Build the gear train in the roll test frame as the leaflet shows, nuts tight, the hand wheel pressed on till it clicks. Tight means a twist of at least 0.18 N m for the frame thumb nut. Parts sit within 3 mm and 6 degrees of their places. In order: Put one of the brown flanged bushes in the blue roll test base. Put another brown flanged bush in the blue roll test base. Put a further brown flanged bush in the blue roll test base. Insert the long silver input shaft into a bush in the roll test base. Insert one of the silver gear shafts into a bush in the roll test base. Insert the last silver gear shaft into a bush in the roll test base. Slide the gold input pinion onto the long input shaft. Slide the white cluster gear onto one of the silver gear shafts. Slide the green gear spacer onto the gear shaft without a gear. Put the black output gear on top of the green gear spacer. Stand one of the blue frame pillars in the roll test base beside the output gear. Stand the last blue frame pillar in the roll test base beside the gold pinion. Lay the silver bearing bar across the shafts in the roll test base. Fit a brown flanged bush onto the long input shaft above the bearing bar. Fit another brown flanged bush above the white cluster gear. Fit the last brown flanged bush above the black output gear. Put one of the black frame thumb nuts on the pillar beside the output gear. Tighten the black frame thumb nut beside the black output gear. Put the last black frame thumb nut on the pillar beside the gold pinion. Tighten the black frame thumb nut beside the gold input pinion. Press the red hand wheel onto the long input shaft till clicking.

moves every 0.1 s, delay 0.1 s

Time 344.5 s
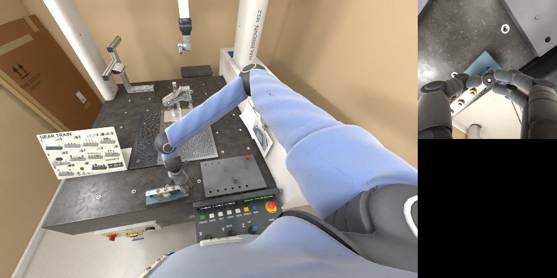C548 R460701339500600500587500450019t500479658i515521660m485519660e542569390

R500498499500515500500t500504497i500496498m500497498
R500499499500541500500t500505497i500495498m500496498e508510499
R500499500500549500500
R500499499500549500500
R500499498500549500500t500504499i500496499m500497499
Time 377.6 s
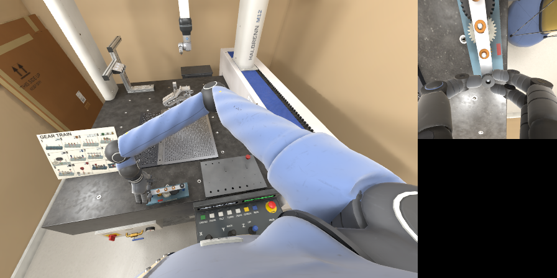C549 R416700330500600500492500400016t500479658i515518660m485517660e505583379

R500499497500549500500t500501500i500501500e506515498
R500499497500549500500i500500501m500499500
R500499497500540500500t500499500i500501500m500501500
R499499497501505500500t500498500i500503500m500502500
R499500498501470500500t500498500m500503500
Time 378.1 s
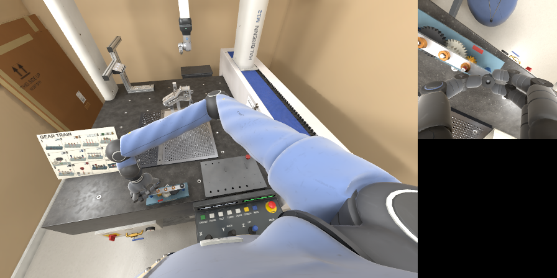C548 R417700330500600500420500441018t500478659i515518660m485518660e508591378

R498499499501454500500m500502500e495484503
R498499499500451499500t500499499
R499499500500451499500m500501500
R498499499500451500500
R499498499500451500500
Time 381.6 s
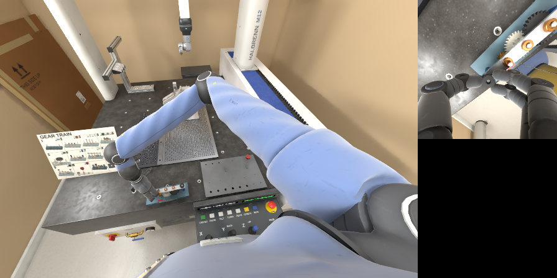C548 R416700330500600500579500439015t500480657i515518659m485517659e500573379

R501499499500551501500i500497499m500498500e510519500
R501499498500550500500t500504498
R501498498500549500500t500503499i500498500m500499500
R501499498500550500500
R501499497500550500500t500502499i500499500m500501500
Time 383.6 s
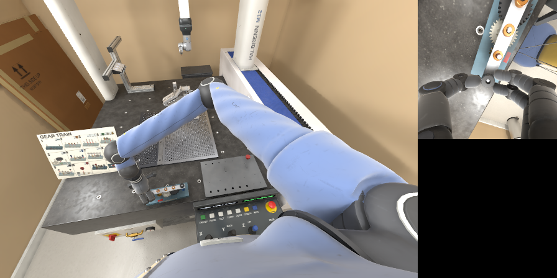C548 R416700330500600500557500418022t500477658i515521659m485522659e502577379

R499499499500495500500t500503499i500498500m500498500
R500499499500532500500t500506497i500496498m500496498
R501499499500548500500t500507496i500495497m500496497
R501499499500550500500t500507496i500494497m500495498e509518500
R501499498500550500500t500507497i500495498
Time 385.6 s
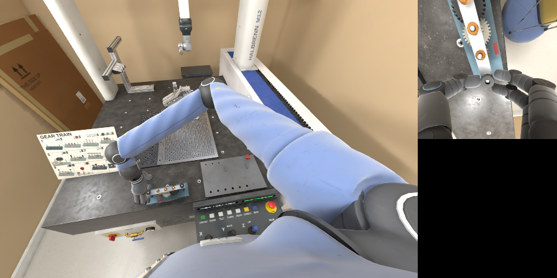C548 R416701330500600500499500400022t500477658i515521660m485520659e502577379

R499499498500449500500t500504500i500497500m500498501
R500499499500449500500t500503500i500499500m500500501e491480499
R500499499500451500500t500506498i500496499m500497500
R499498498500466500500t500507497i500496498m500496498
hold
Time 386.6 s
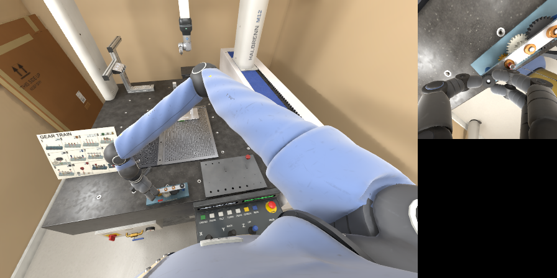C548 R416700330500600500585500447015t500480658i515518659m485517659e496564379

R501499499500549500500t500503499
R501499498500553500500t500502499m500499500
R501499498500553500500i500500499e511521501
R501499498501552500500m500500499
R500499498501551500500t500502499m500501500
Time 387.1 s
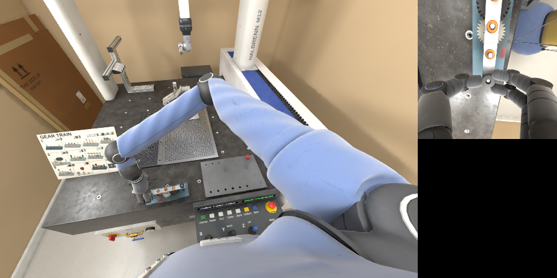C549 R416700330500600500512500401016t500479658i515518659m485518660e502574379

R500499497500551500500
R501499497500550500500m500499500e508518499
R501499497500550500500t500501500m500499500
R500499497500550500500t500499500i500501500m500501500
R499500497500525500500t500498500i500502500m500502500
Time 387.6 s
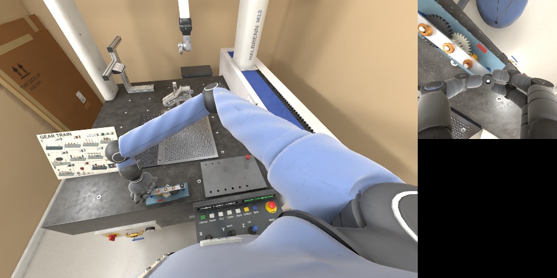C549 R417700330500600500429500430017t500478659i515518659m485518660e505584379

R499499498501486500500i500503500
R499499499501460500500e494484502
R499499500501452500500t500499499i500501500
R499499500500451500500
R499499500500452499500
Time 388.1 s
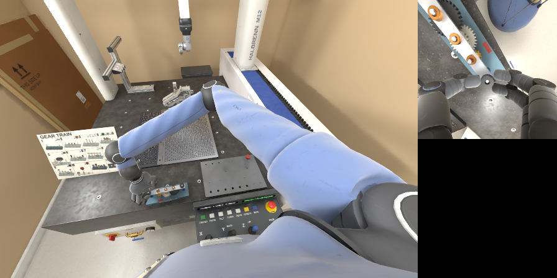C548 R417700330500600500464500407022t500476658i515521659m485520660e504581379

R498499499500451499500
R498499499501451500500i500501501m500501500e491481500
R498499499500450500500t500501501
R499499498500449500500t500502500m500499500
R499499498500449500500t500505499i500497499m500496499e490477499
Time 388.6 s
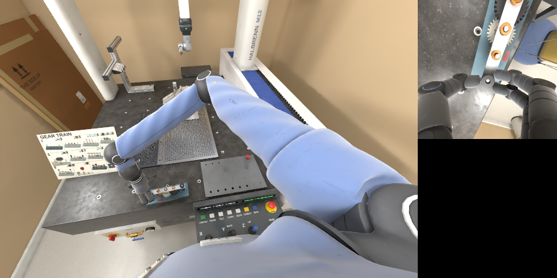C548 R416700330500600500552500415023t500476658i515521660m485521660e500572379

R500499499500465500500t500502500i500499500m500499500
R500498499500504500500t500505498i500497499m500497499
R500499499500537500500t500507497i500495498m500496498
R501499499500550500500t500507496
R501499499500551500500t500507497i500495498m500496498
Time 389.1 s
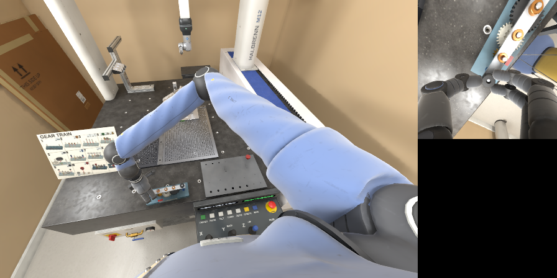C548 R416700330500600500556500417015t500480658i515518659m485517658e499568379

R501499498500551501500t500506498i500496499m500497500e511520501
R501499498500550501500t500505498
R501499497500550500500t500504498i500497499m500498499
R501499497500549500500t500503498i500498499m500499499
R501499497500549500500t500502499i500499500m500499500e507518498
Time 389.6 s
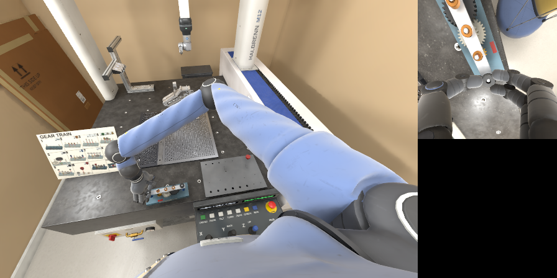C549 R416700330500600500468500405015t500480658i515518659m485516659e504579379

R501499497500549500500t500501500i500499500m500500501
R500499496500543500500t500499500i500501500m500501500
R500500497500510500500t500498500i500503500m500502500
R499500498501473500500t500498500e495490501
R498499499501455499500m500501500
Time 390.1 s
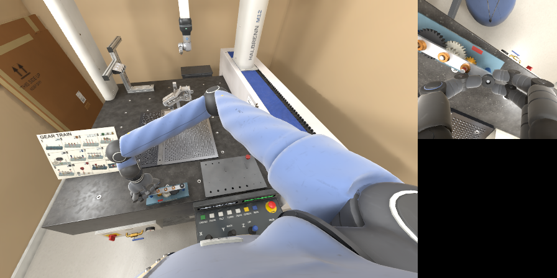C548 R417701330500600500425500434019t500478658i515520659m485519660e507587379

R498498499501451499500
R498499499500451500500t500499499
R499499500500451500500t500500499e495482502
R499499499500451500500
R499499499500450500500
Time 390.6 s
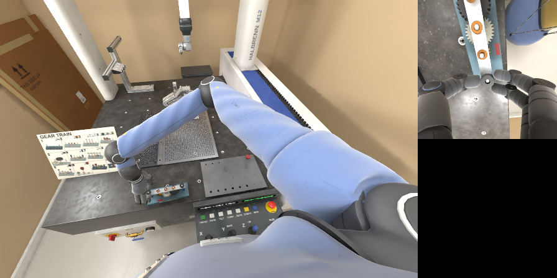C548 R416700330500600500506500400022t500476658i515521660m485519660e503577379

R499499498500450499500t500504501i500497501m500499501
R499499498501449499500t500503500i500499500m500499500e489477499
R498499498501450500500t500505498i500497498m500496498
R499499499500479500500t500507496i500496497m500495497
R500499499499520500500t500504498i500497499m500497499
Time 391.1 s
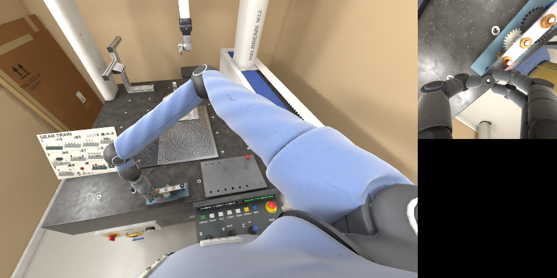C548 R416701330500600501581501442017t500479658i515519659m485517659e497566379

R501499500499545501500t500504499i500497500m500497500
R501499499500551501500e512520502
R502499499500551500500i500497499
R501499498500550500500t500503499m500499500
R501499498500550500500i500499500
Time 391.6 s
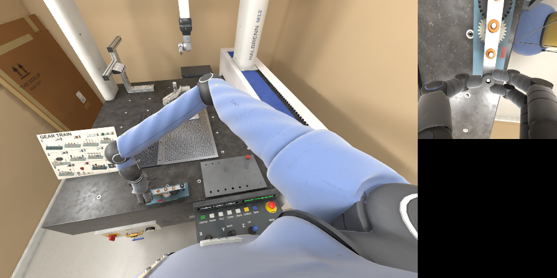C549 R416700330500600500514500401015t500480658i515518659m485516660e502574379

R501499498500549500500t500502499m500501500e507517499
R501499497500549500500t500501499
R501499497500549500500t500501500i500500499m500499500
R501499497500549500500t500501500m500499500
R500499497500531500500t500499500i500502500m500501500
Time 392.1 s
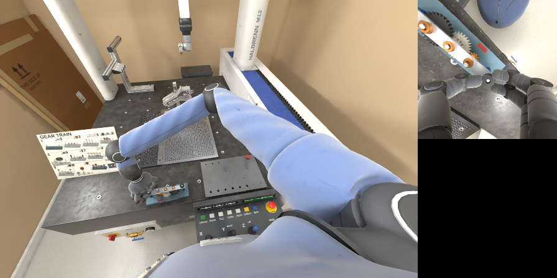C549 R417700330500600500431500428017t500478659i515518659m485517660e506584379

R500499498501493500500t500497499i500503500m500502499
R499500498501463500500m500502499e493486501
R498499499501452499500
R498499500501451499500m500503500
R499499499500451500500t500501500
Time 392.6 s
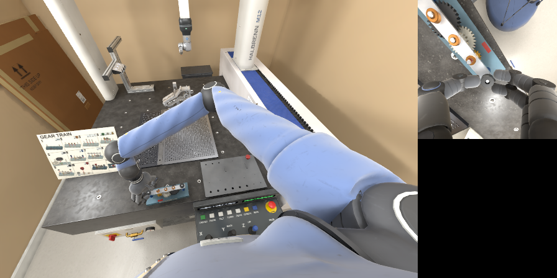C548 R416700330500600501460501408022t500475658i515521659m485519659e504582379

R500499500500452500500t500501501e495481502
R499499499500451500500i500501501
R498499499500450500500
R499499498500449499500t500501500
R499498498501449499500t500505498i500497499m500497499
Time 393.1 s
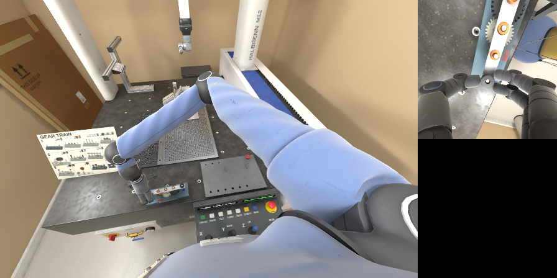C548 R416701330500600500549500413023t500476659i515521660m485522660e500573379

R499499498500459500500t500501500i500499500m500499501e492482499
R499499499500495500500t500504498i500497499m500497499
R500499499500531500500t500507497i500495498m500495498
R501499500500549501500t500509496i500494497m500494497
R501499499500552501500i500494497m500495498
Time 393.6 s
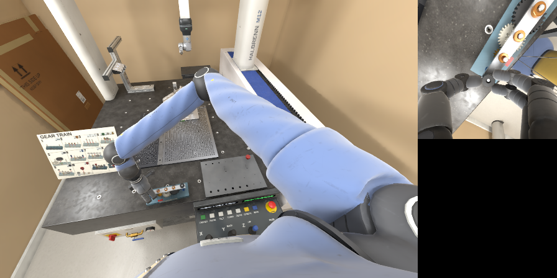C548 R416700330500600500560500420016t500479658i515519659m485517658e498569379

R502499498500551500500i500494498e511520501
R501499498500550500500t500506498m500498500
R501499497500550500500t500505498i500496499m500499500
R501499497500549500500t500504498i500497499e508518499
R501499497500549500500t500503499i500498499m500499500
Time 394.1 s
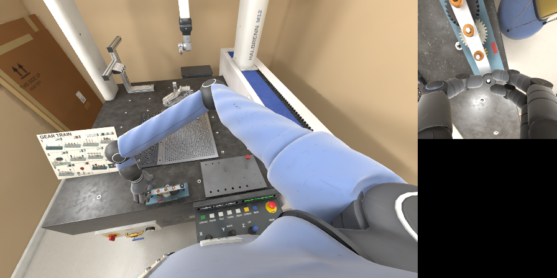C549 R417700330500600500471500404015t500480658i515518659m485517658e504580379

R500499497500549500500t500501500i500499500m500499500
R500499496500547500500t500499500i500501500m500501500
R500499497501517500500t500498500i500503500m500502500
R499500498501479500500t500498499m500502499e496491501
R498499499501456500500
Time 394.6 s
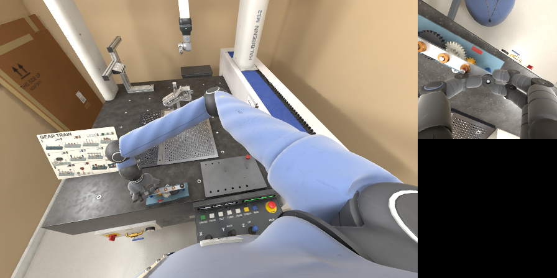C549 R417701330500600500424500436019t500478659i515519660m485519659e507588378

R498499499500451500500
R499499499500451499500
R499499499500452500500e494481502
R498499499500451500500
R499499499500450500500
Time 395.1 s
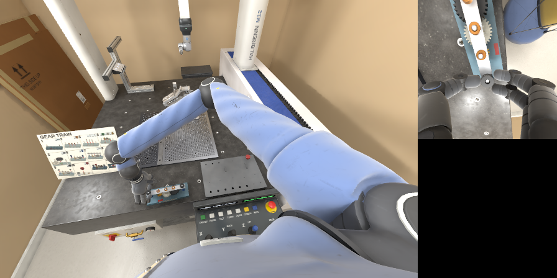C548 R416701330500600500502500400021t500477658i515521660m485519658e503578379

R498499499501449500500t500502500i500499500m500501502
R499499498501450500500t500503500m500502502
R499498498500449499500t500505498i500497499m500499500e490479499
R500499498500460499500t500508497i500495498m500496498
R499499498500480500500t500509496i500495497m500494497
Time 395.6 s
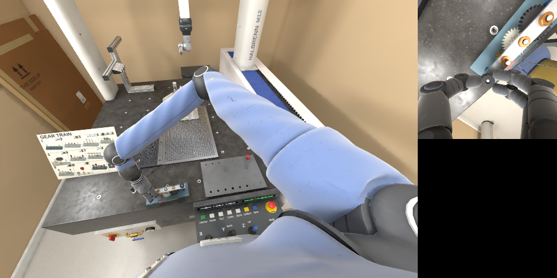C548 R416700330500600500581500442018t500479658i515519659m485520659e498568379

Ri500495498m500495499
Rm500497500
Rt500506498i500496499m500498500
R500499498500512500500t500505498i500497499m500499499
R501499499500532500500t500504499m500499500
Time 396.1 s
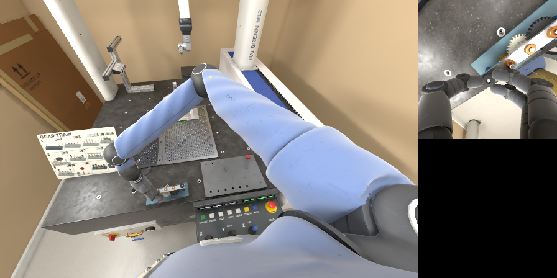C549 R416700330500600500586500449014t500481658i515518659m485517659e497565379

R501499499500546500500t500503499i500499500m500501500e511519502
R501499498500551500500t500502499
R501499498500552500500
R501500498500552500500t500502499i500499500
R501499498501551500500e509519500
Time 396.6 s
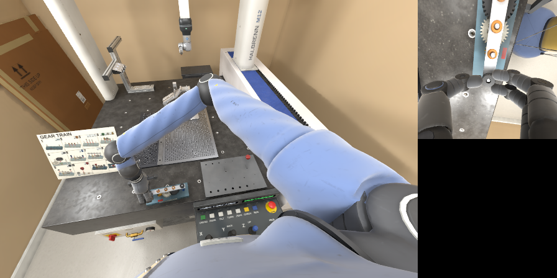C549 R416700330500600500519500402016t500480658i515518660m485518659e501575379

R501499497501550500500
R501499497500551500500
R501500497500550500500t500502499e509518499
R500499497500550500500t500501500i500501500
R500499497500538500500t500499500i500502500m500501500
